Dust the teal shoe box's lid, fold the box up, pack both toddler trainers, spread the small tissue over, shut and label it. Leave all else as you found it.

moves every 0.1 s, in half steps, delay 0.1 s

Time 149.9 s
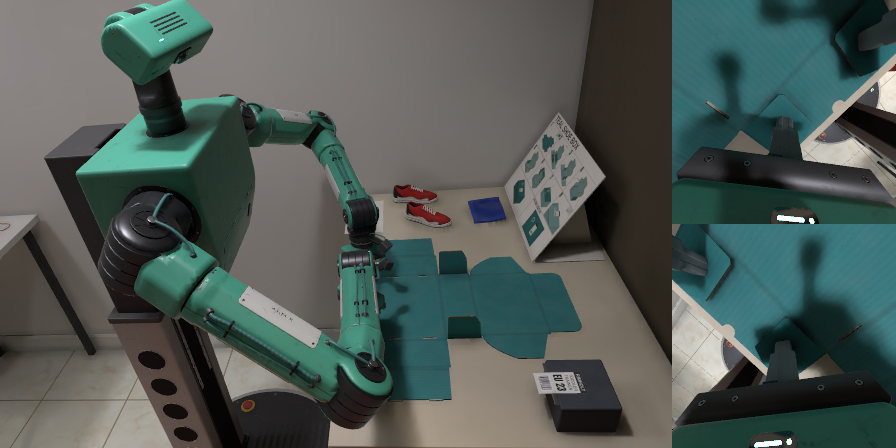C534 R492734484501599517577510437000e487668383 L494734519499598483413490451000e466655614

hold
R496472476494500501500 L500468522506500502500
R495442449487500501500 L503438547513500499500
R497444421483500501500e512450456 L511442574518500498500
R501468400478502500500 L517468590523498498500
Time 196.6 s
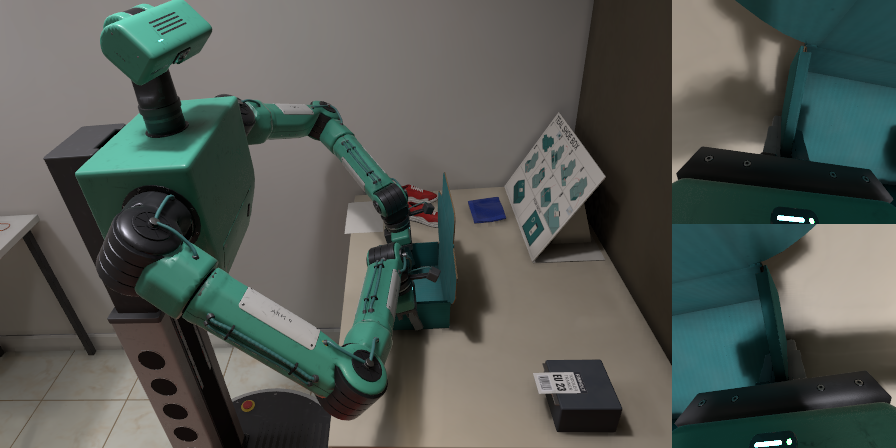C534 R526734479531595498494500400009e485673390 L528731538523597499493500400009e470648615

L500508500500500493508
L500514500499500490500
L500522500499500490508
L498528499499500494500
L498528499499500494500
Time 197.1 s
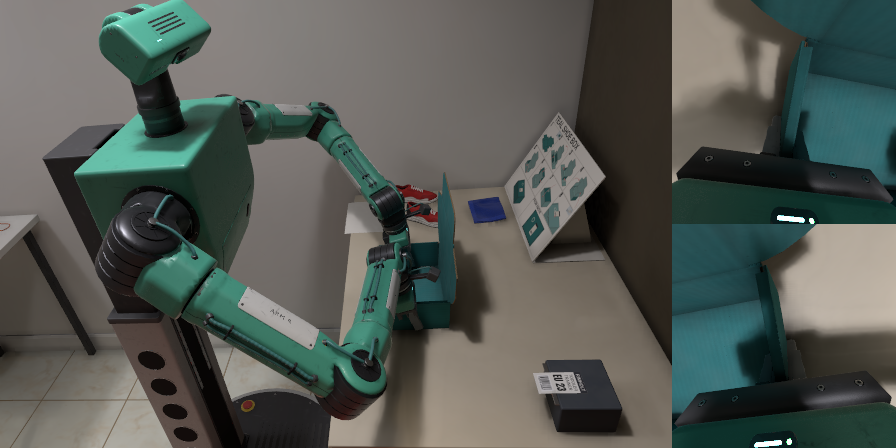C534 R526734479531595498494500400009e485673390 L528733538528596499494500400010e469649615

L497532501498500492500
L497538501499500490500
L497542501500500488500
L496542499
hold
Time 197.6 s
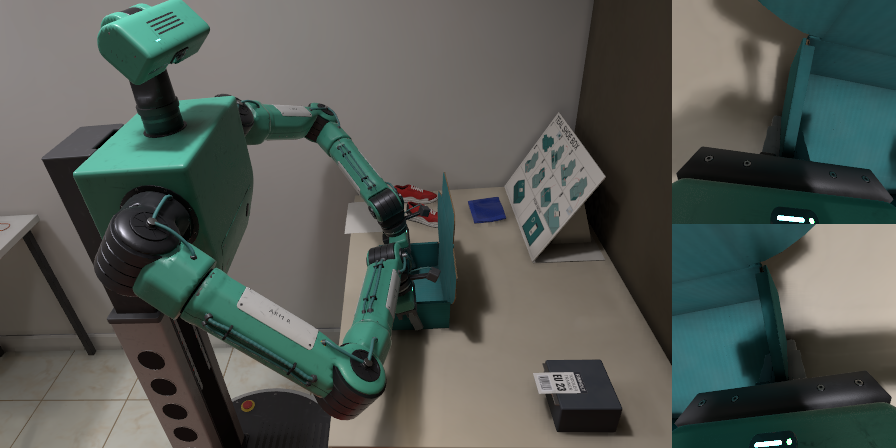C534 R526734479531595498494500400009e485673391 L528734538530595499494500400010e469650615

hold
hold
hold
R497512501500500493510 L496530499498500489510
R497508501500500493516 L496520499498500489516
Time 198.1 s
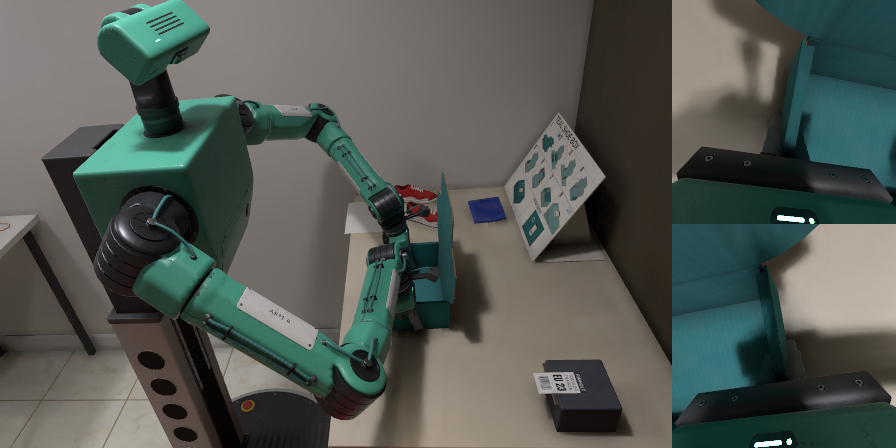C534 R526734479531595498494500400010e485673391 L528734538530595499494500400010e469650615

R497504501 L497508501
R496496502 L494494501
R490462501 L489458502
R486424500e517474492 L487420501501500491500e491462521
R485400497e523462491 L484400502
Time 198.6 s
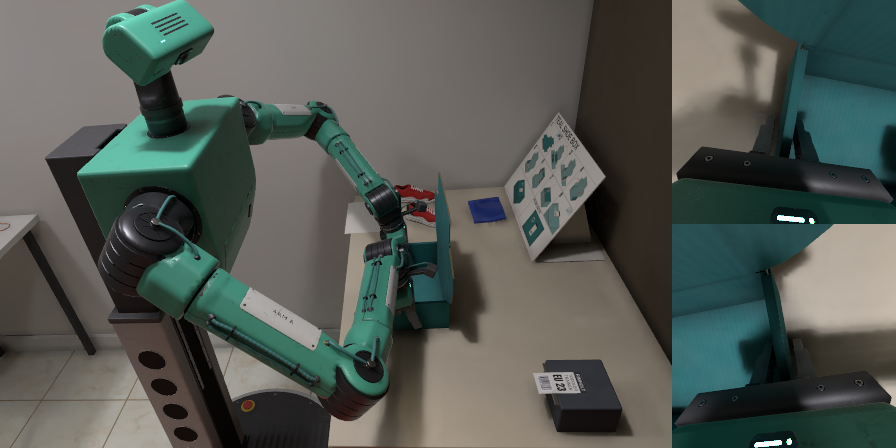C534 R525728479533594498494500400025e485673390 L527728539533594498494500400026e467649617

R487400491500500500500e521462490 L487400506502500501500
R495412471501500510500e515464477 L500410526501500510500
R507424449501500520500e512464460 L514422545501500520500
R514434431501500527500 L523434563502500525500
R516448429500500529500 L525446564501500527500
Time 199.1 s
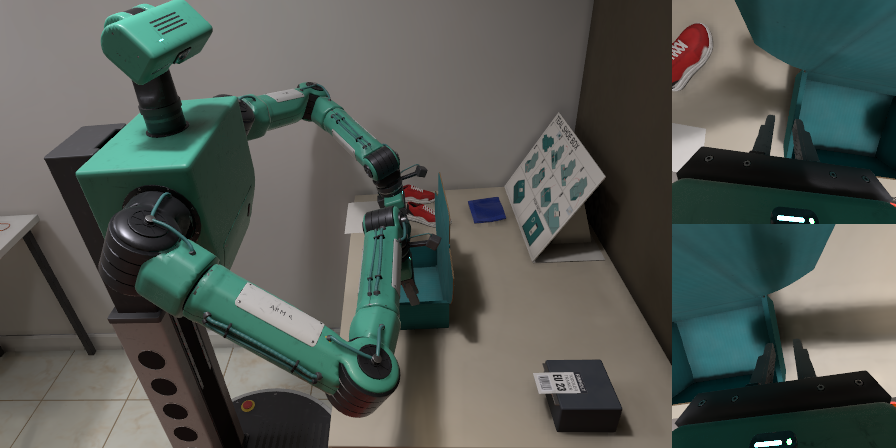C534 R524705472525597499494500400025e490663384 L527705546525597499494500400026e464635623

R510468452501500520500 L516466541500500519500
R502488482 L505486515
hold
R498500499 L498500499
hold
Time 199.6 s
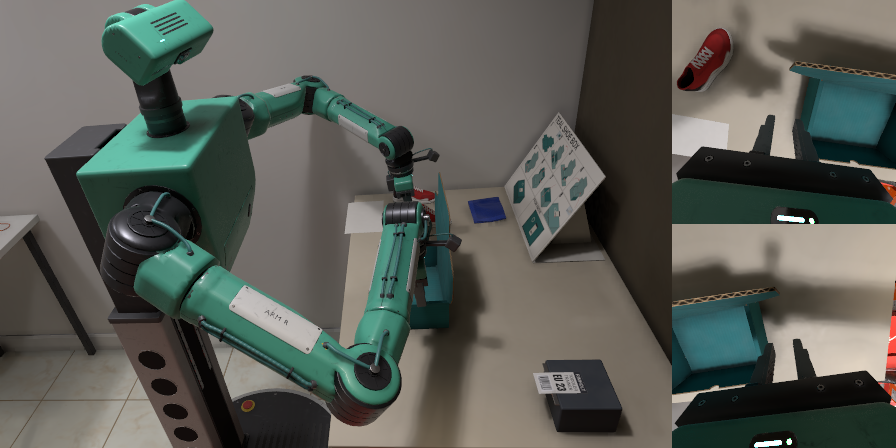C534 R526699464513599500494500400025e490659377 L530699554514599499494500400026e463631625

hold
hold
R499502497 L498500496
hold
hold
hold
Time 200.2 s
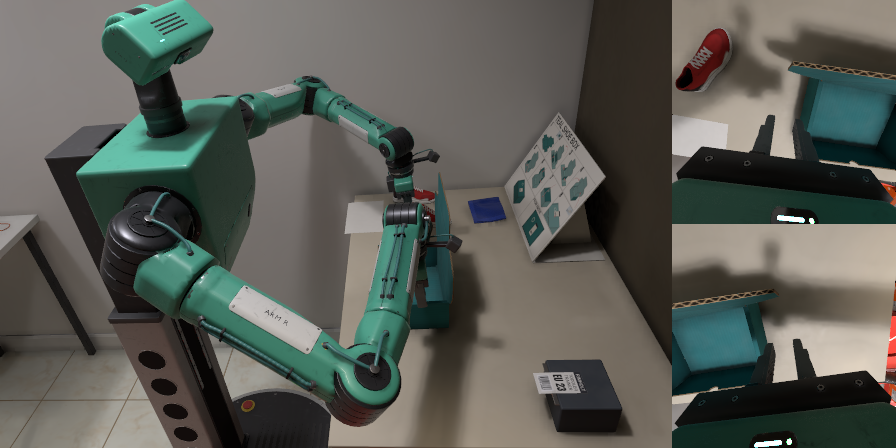C534 R526700464513599499494500400025e490659377 L530699553514599499494500400026e463631624

B496500500
B483500501
R494498498 B467499502
L487494501501500498500 B456499502
L488492500 B454499502
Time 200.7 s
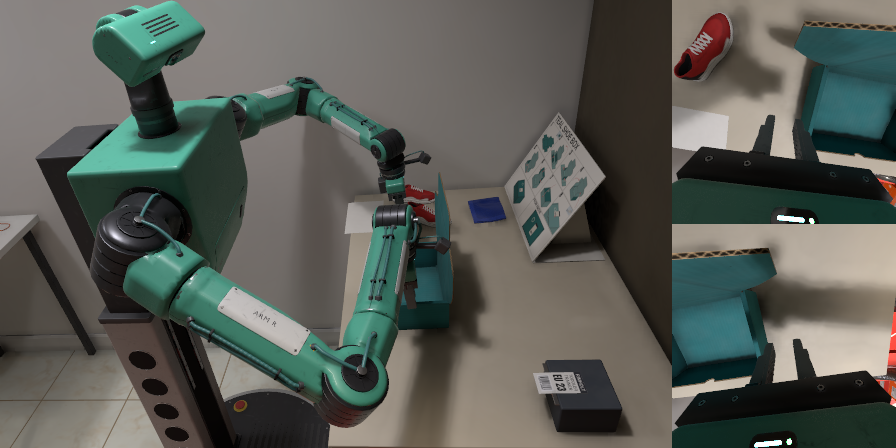C534 R517700465513599499494500400025e483659377 L521700554514599499494500400026e455631625

B461499502
B475500501
hold
hold
R503500499500500500500
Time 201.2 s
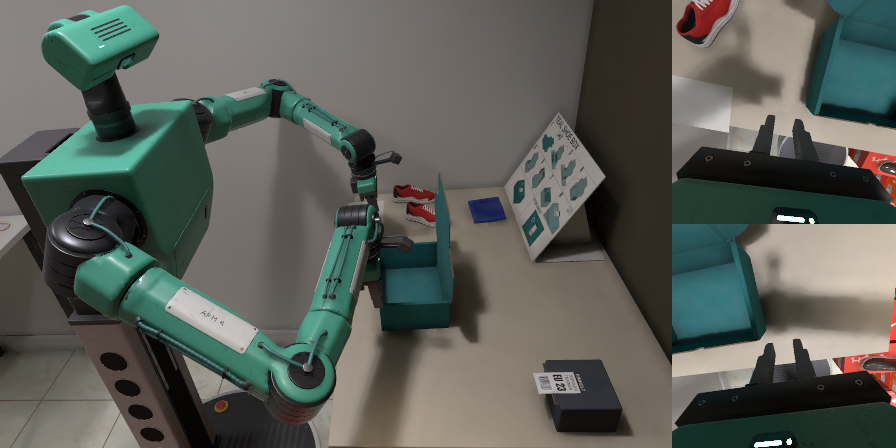C534 R503700467514599499495500400025e467659379 L507699556514599499495500400026e439631626

R494496498
hold
hold
hold
hold
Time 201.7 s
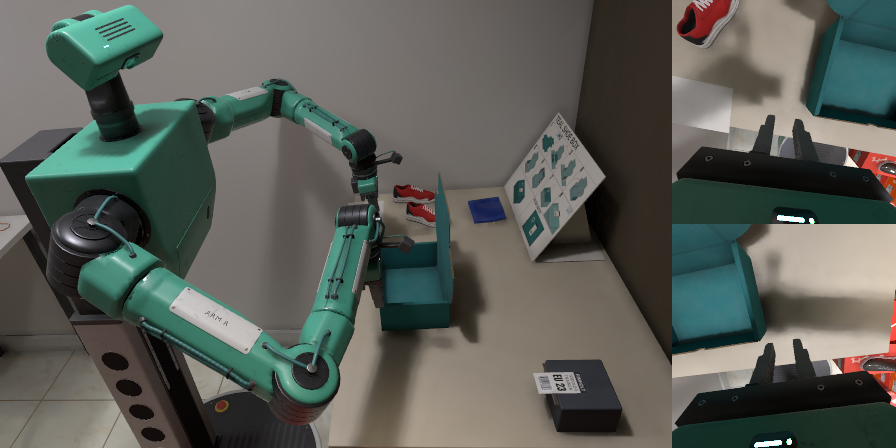C534 R503700467514599499495500400025e468659379 L506699556514599499495500400026e439631627

hold
hold
L517502535501510506515
L542508575502520511530
L554512593501524513500
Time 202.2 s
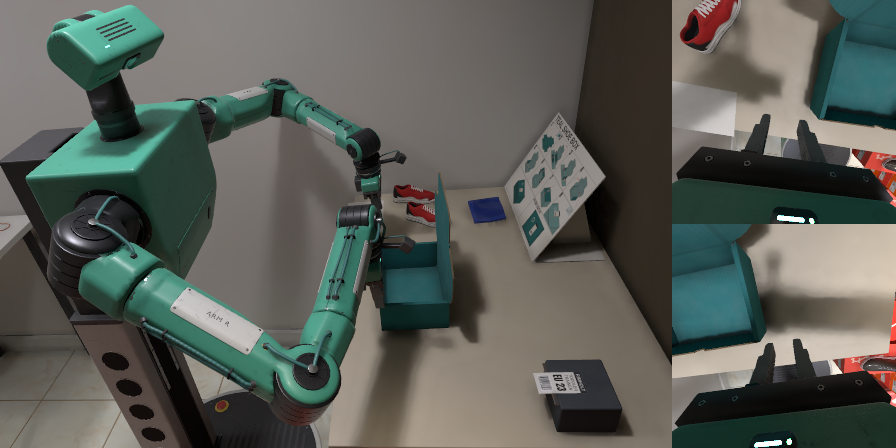C534 R503700467514599499495500400025e468659379 L510700561511599500490501401049e439631627

L555512591501524513509
L557512585502524511500
L562516581502524508506
L568520576502524504500
L573522572502524501504
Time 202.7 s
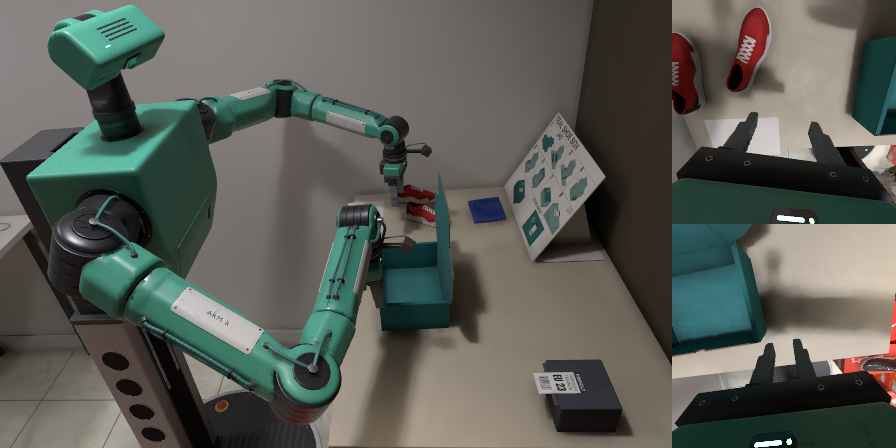C534 R503700467514599499495500400025e468659379 L526705585500600499468499405071e442631625

L578524568503524499500e551514466
L573524560503524499500
L545514537
L514502512501506498500
hold
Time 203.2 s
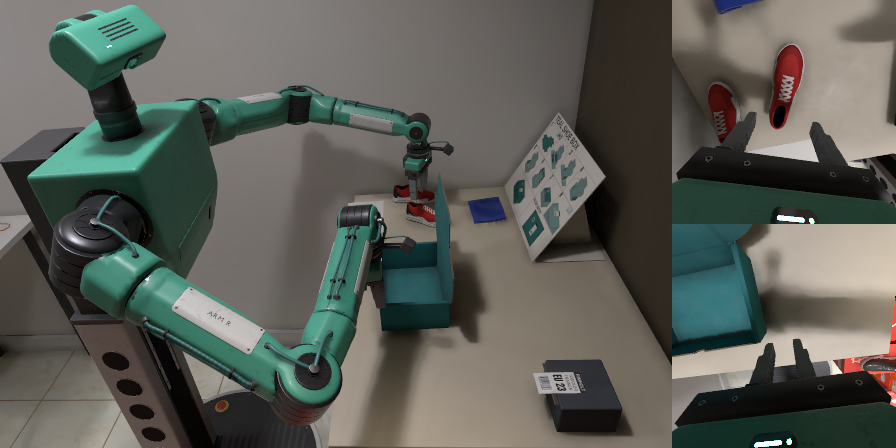C534 R503700467514599499495500400025e468659379 L542711599499600499452499412075e452635618

hold
hold
hold
hold
L498496499
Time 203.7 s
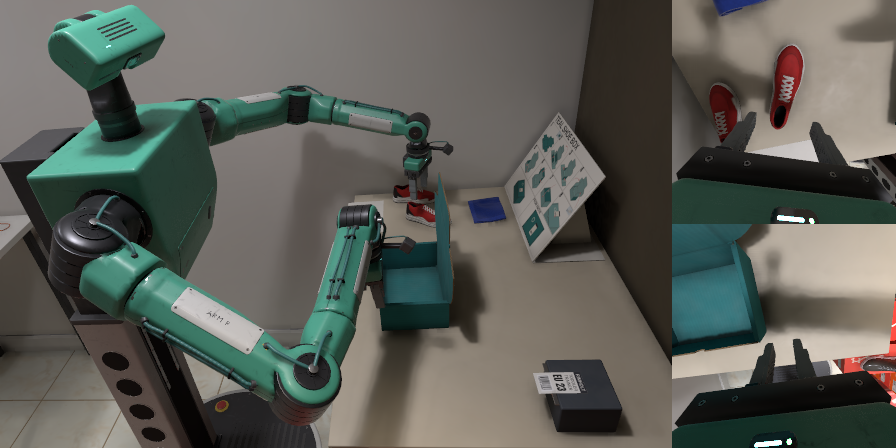C534 R503700467514599499495500400025e468659379 L542710599500600500451500413075e452635618

hold
hold
hold
L507528497501502498491
L515558495
L512570496500502500500
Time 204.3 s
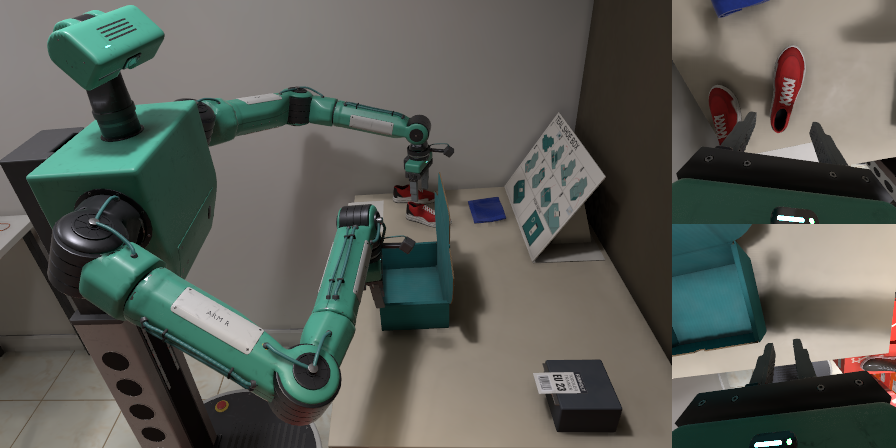C534 R503700467514599499495500400025e468659379 L543714599500600500450500413075e453636617

L505562496
L498558499
L496550499
L497532498501500498482
L498514499501500498464
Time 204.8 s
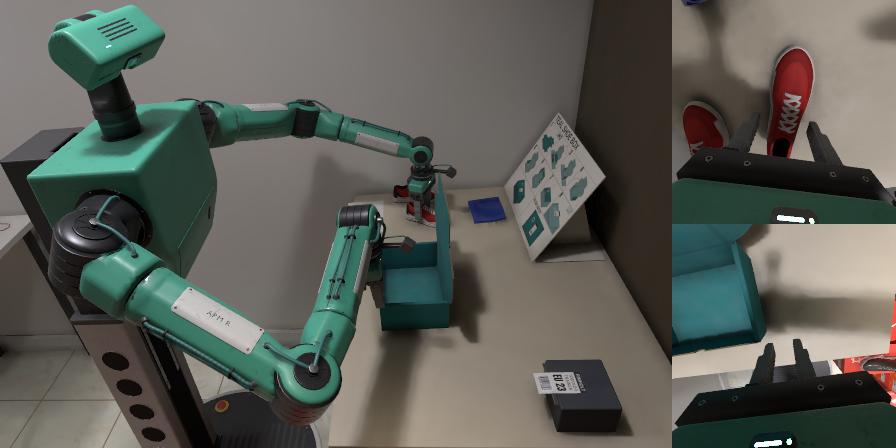C534 R503700467514599499495500400025e468659379 L544731599500600500450500413056e457644612

L498502499
L498504499
hold
hold
hold
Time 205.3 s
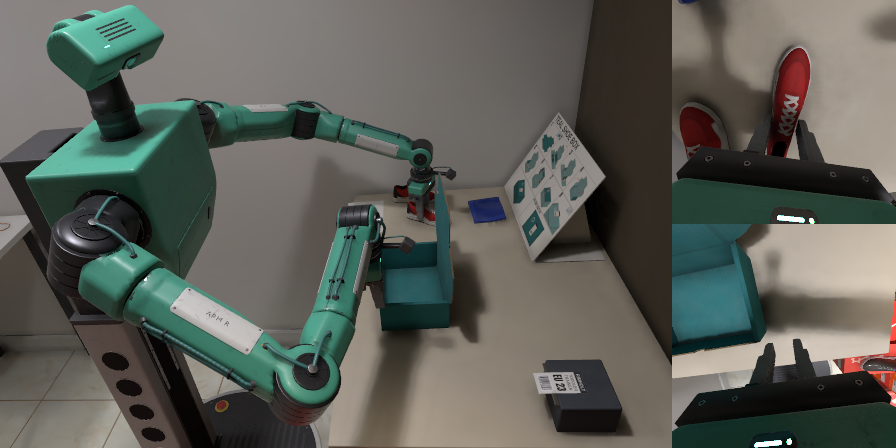C534 R503700467514599499495500400025e468659379 L545731599501600500450500413035e457645611

hold
L497460493e503482507
L498416489e497460519
L494384487500502500500
L484388480499506502500
L465412470499518502500
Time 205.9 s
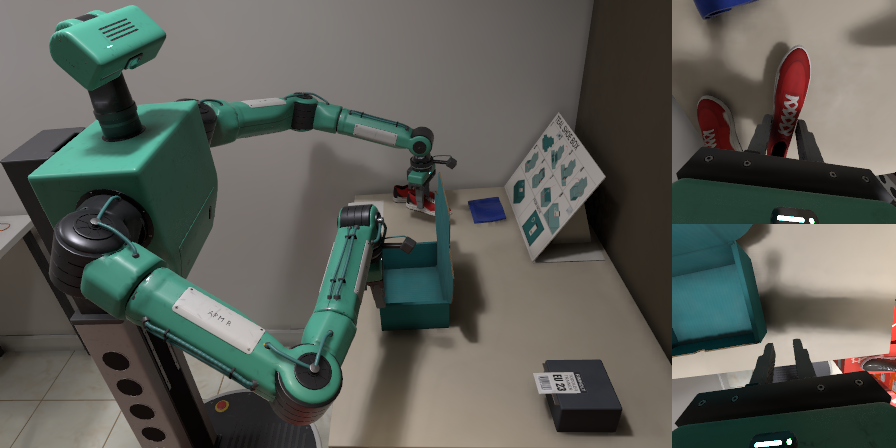C534 R503700467513599499495500400025e468659379 L544718597501600500449501414034e455638615

L445440459500528500500
L434466454500536500500
L432482451499538502500
L436490444499538502500
L445492438500538500500
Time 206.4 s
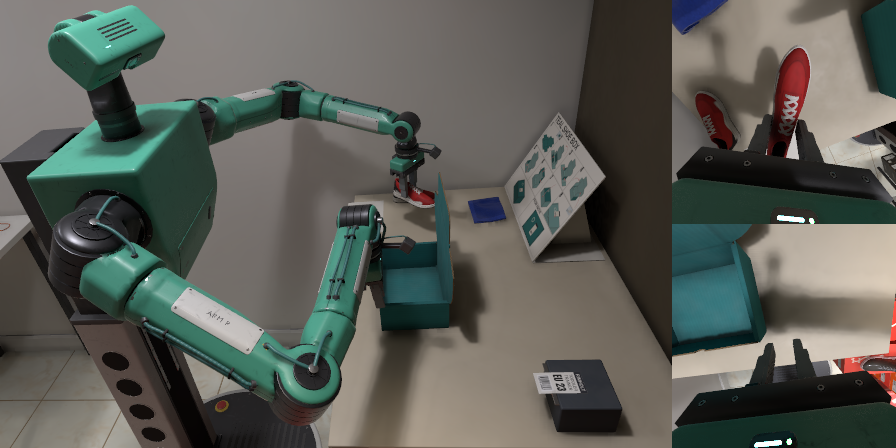C534 R503700467514599499495500400025e468659379 L531704587501600500429501429034e446632623

L460494430500538500500
L470494425499538502500e517504489
L478496416499538502500e529508481
L487496410500538500500e538510475
L493498405500538500500
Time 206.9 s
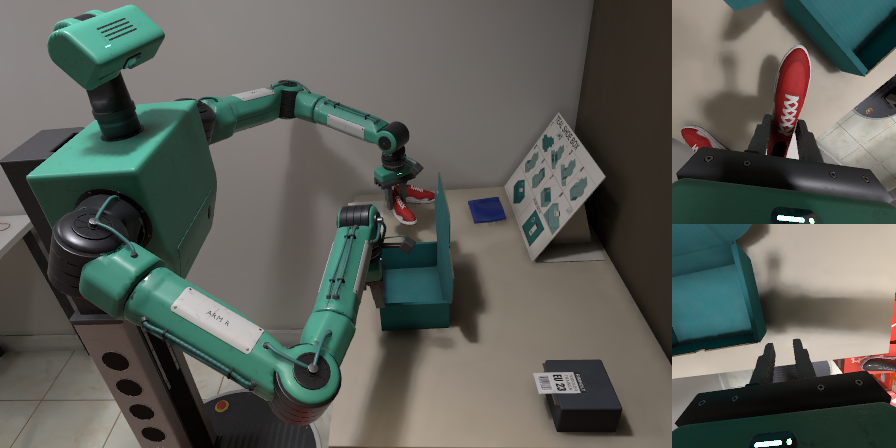C534 R503700467514599499495500400025e468659379 L522703569500600500409500458034e447632622

L498498401499538497500
L504500395500534493500
L511502395500528488500
L518504392501524484500
L523504393502518479500e554520442
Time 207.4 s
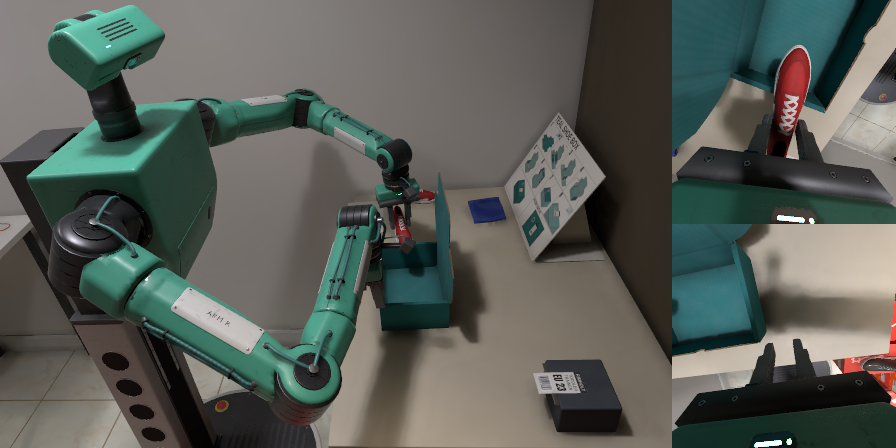C534 R503700467514599499495500400025e468659379 L522704542505600500401505489034e459637612

L524506394501516477500e551518440
L524512398500514478500
L522538416499512483500
L521566439500508486500
L515582469
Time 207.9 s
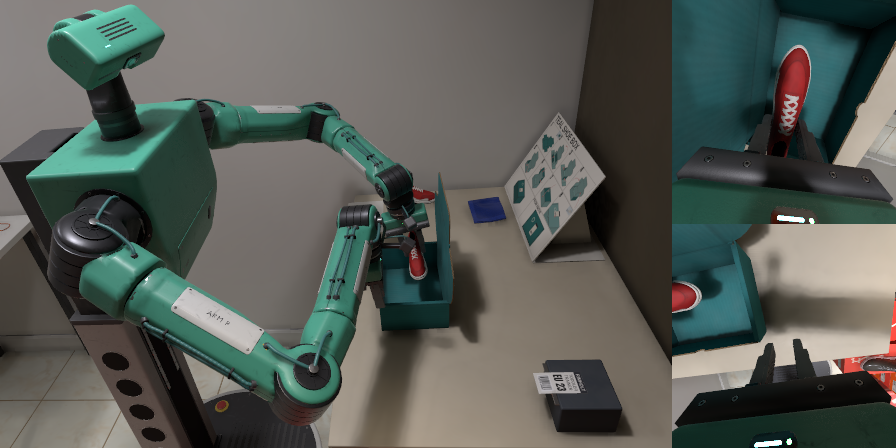C534 R503700467514599499495500400025e468659379 L529709516522597500403522504034e471644597

L507582493
L501572503498500499500
L498558503498500499510
L497530501501500498507
L498508499
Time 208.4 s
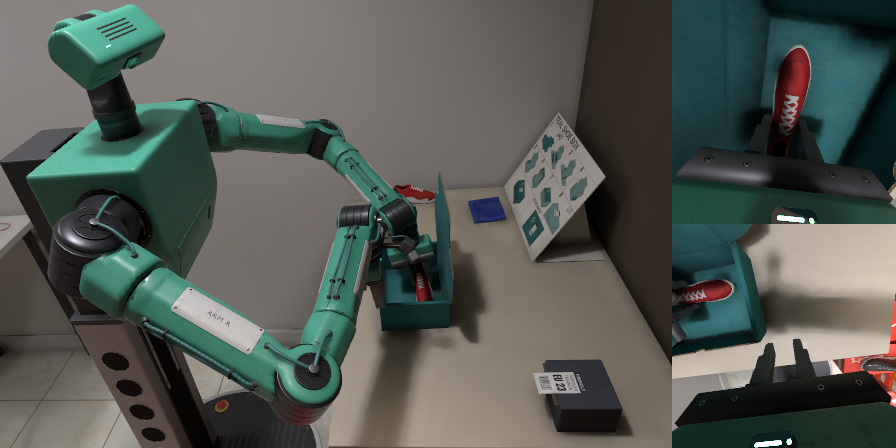C534 R503700467514599499495500400025e468659379 L532729512526597499404526505043e471653591

hold
L499498502500500500510
hold
hold
hold
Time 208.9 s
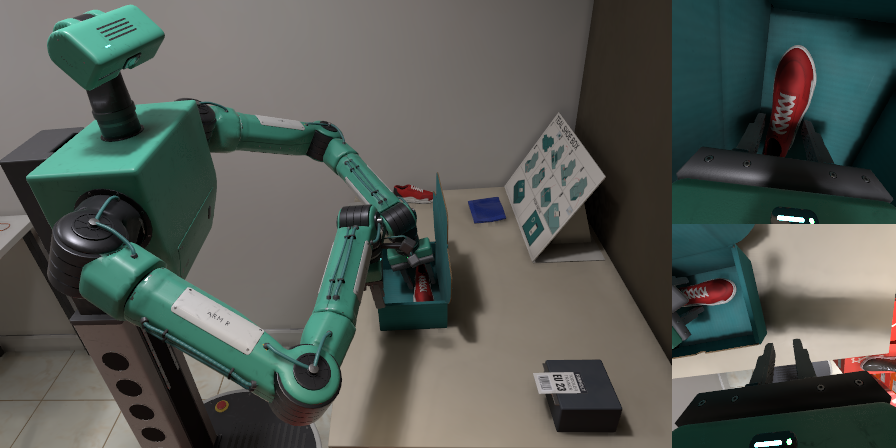C534 R503700467514599499495500400025e468659379 L532730512526597499404526505051e471654590

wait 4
L497496501
hold
hold
hold
L487456498e505478511
L476414501e504460524
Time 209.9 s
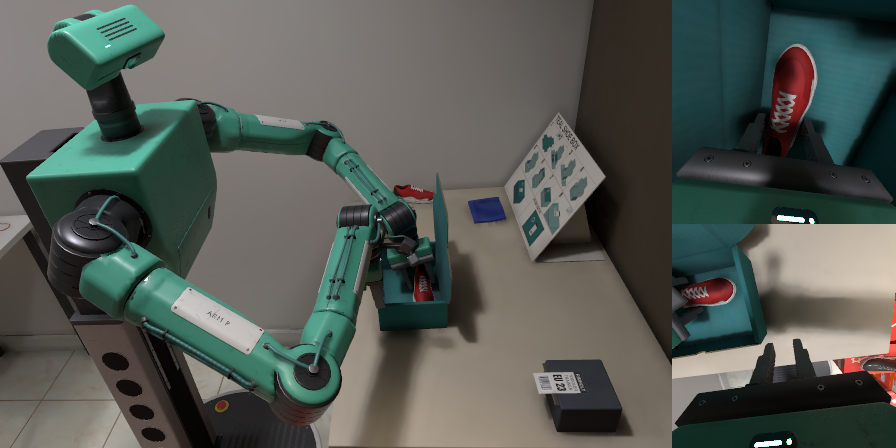C534 R503700467514599499495500400025e468659379 L531729512526597499404526505051e471654591

L472396513499496502500e497456534
L472406532498490503503e489460538
L478436562497480508500
L486466591498472511506
L489484608497468512500
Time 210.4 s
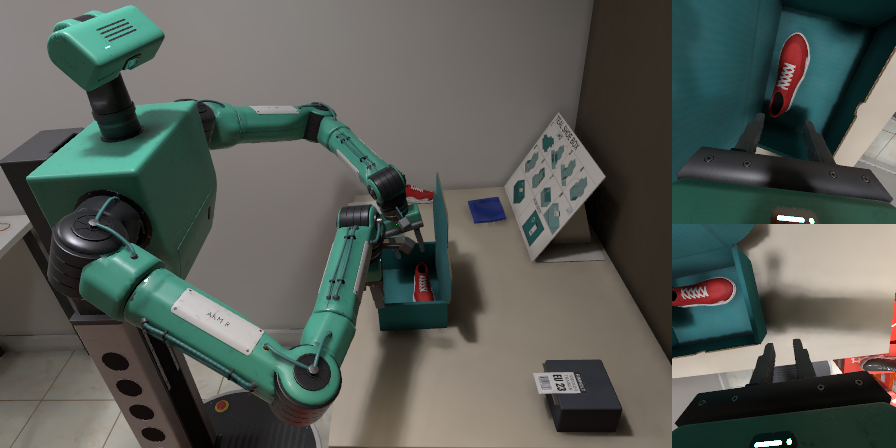C534 R503700467514599499495500400025e468659379 L526708522523597500403523495057e468643601

L491488609497466512500
L489490608497466512500
L490490606497466512504
L491488604498468511500e456472541
L490490606498468511503e456470538
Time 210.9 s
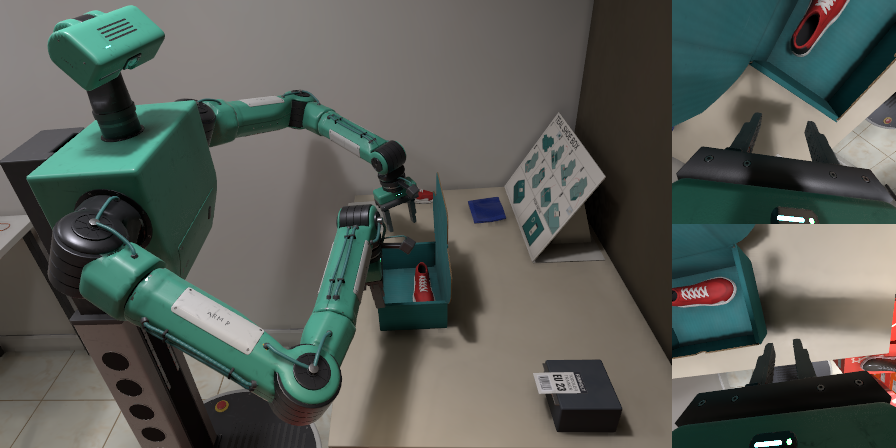C534 R503700467514599499495500400025e468659379 L523705551512599502407512465061e454638616

L493490605498466511500
L495492607498464511500
L500496603498464506500
L504498600501464503504
L510502595503464502500
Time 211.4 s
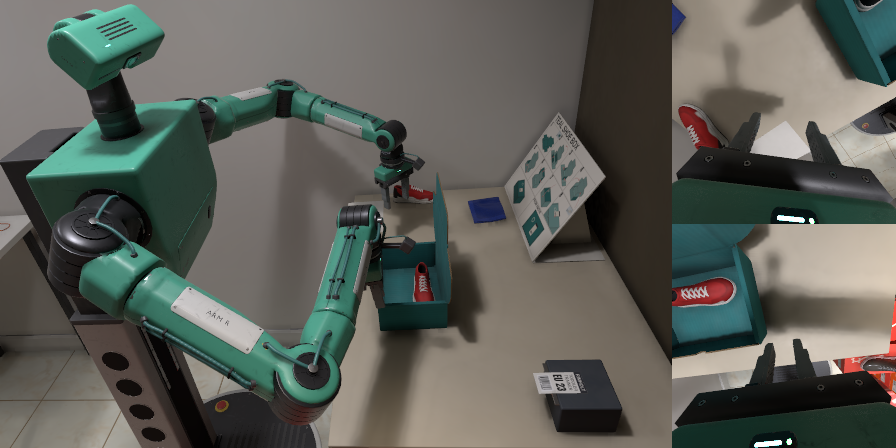C534 R503700467514599499495500400025e468659379 L523704580503600502422504437068e443631625

L513504590506464499500
L516506585507464497500
L519508580509464497504
L522510579509464497500
L522510579509464494500e509498497
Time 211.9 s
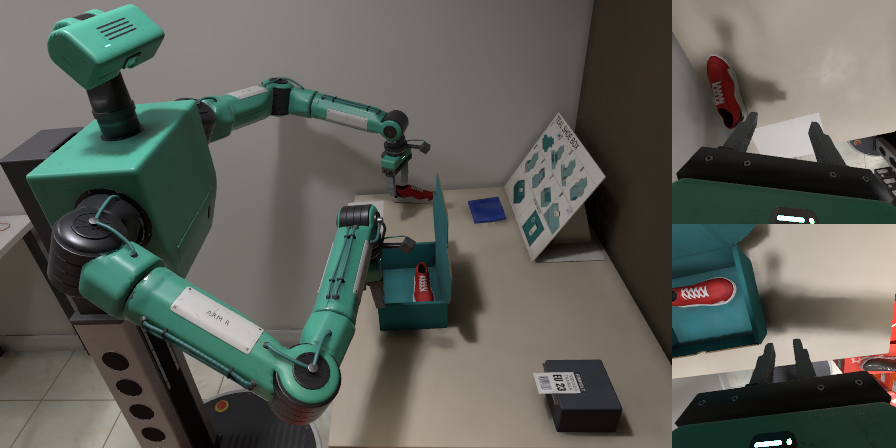C534 R503700467514599499495500400025e468659379 L527706603503600508448508415072e439630627

L522510579509464494500
L522508579509464494503
L521510578508464496500
L518508574508466496500
L511504545507478497500
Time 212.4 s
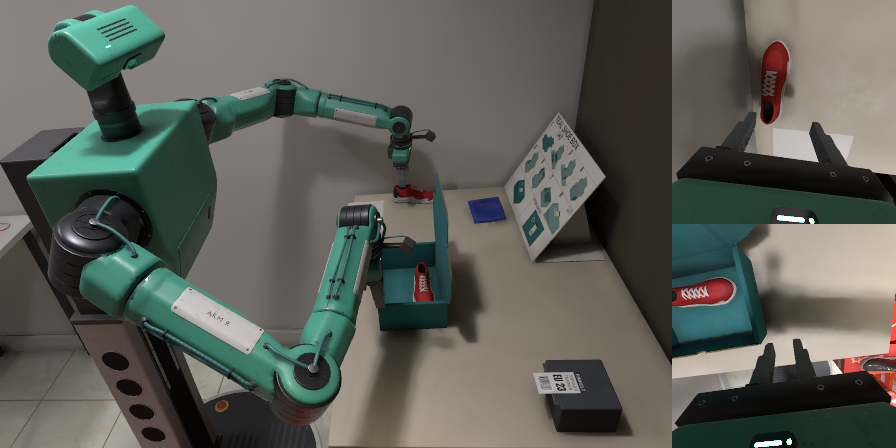C534 R503700467514599499495500400025e468659379 L533710625503599515479515403075e441631626

L503498514
hold
hold
hold
hold
L512526503500502500491
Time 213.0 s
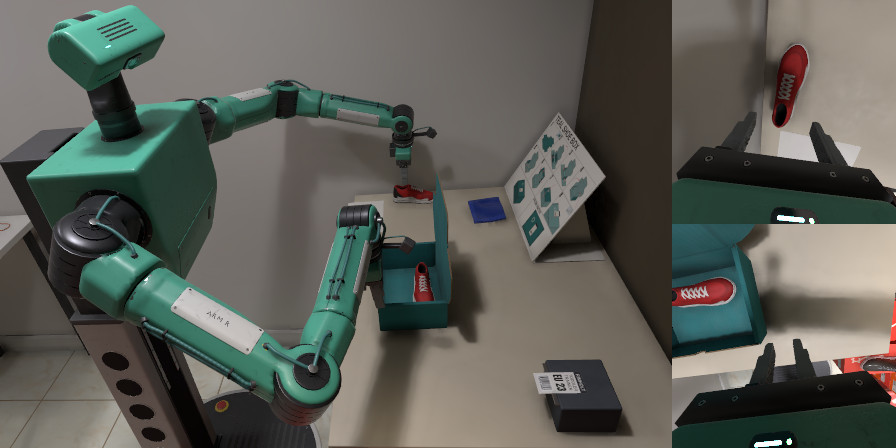C534 R503700467514599499495500400025e468659379 L534710629502598517486518403075e443632625

L522554507
L517564507500502500500
L507560507
L499554509
L497550508501502498482
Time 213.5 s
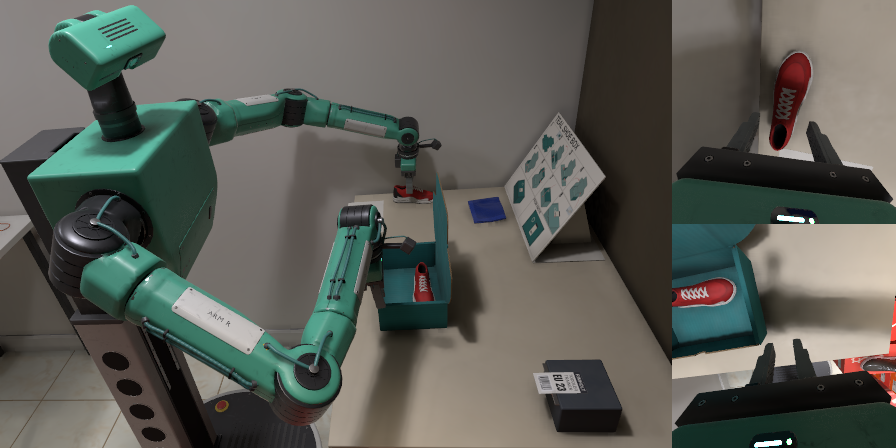C534 R503700467514599499495500400025e468659379 L538723631502599517484517403066e448638620

L498532506
L500514500501500498483
hold
L498504499
hold
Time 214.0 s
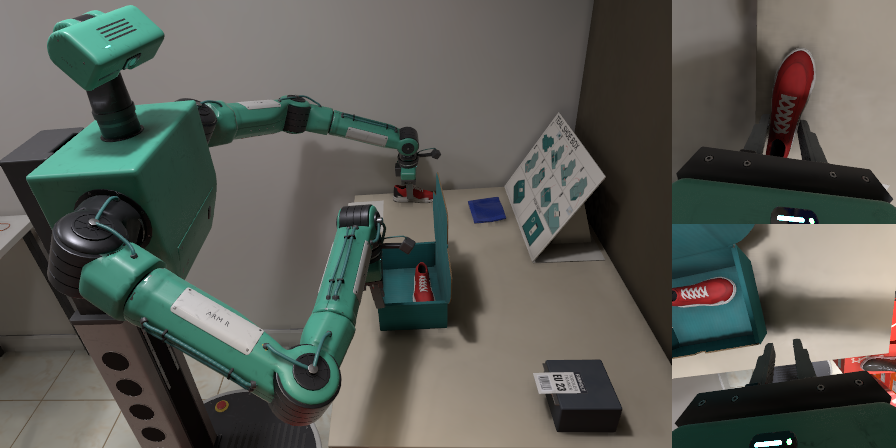C534 R503700467514599499495500400025e468659379 L538730632503598517484518403038e449642618

hold
hold
hold
L496460492e496478509
L495414485e489458521
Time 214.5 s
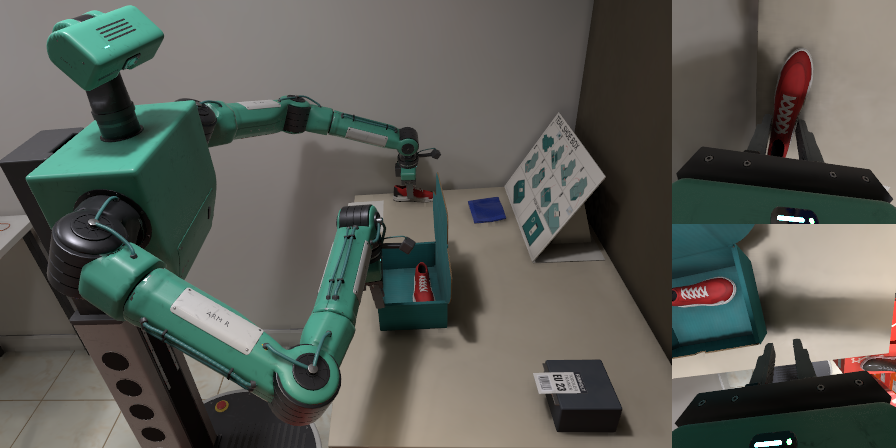C534 R503700467514599499495500400025e468659379 L538731632504598518484518403034e450642618

L494386480497502501500
L489388466497508501500
L480416446496518502500
L474450426494530506500
L471476416491536506500
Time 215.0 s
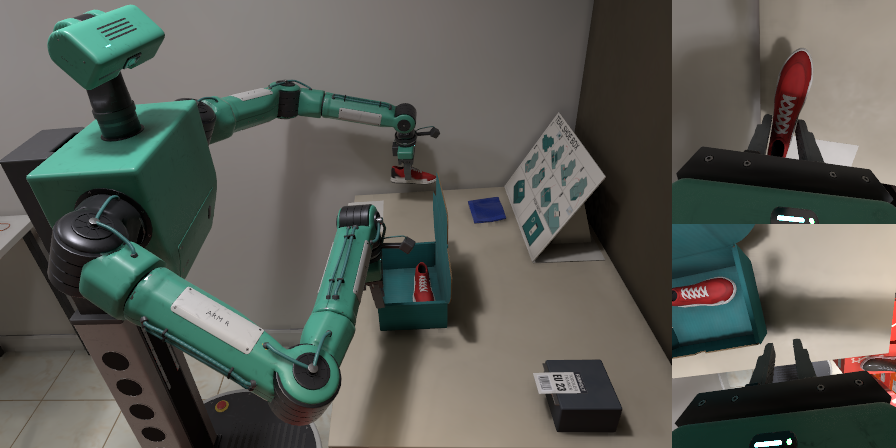C534 R503700467514599499495500400025e468659379 L536708625504599516477516404034e443631624

L468486414492538504500
L467492416492538504500
L467492416492538504500
L468492414491538506500e503496499
L471492414491538506500
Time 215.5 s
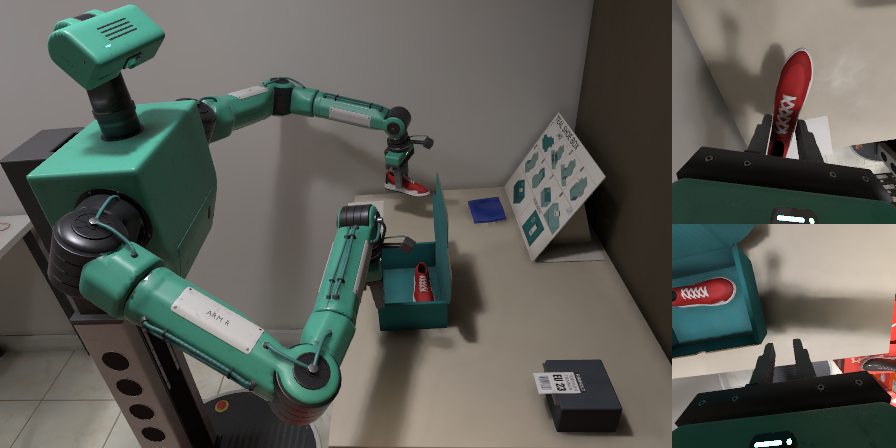C534 R503700467514599499495500400025e468659379 L529704603504600508446509416034e439630627

L473492413492538504500
L475494410493538503500
L478494409495538504500
L484494408496538502500
L488496406497538501500
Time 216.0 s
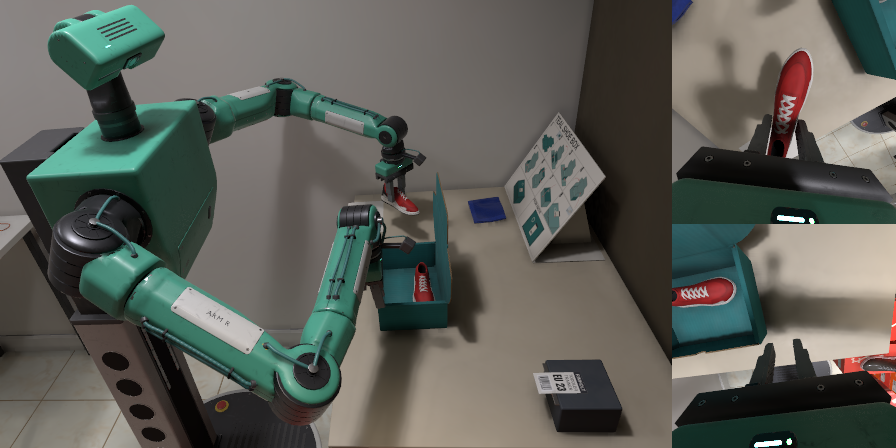C534 R503700467514599499495500400025e468659379 L523703580501600502420502440034e442631625

L490496405499538502500e543516471
L494498403499538502500e548514467
L495498401500538500500e551516462
L493498395500536500500e553522456
L489500392498534499500e553522451
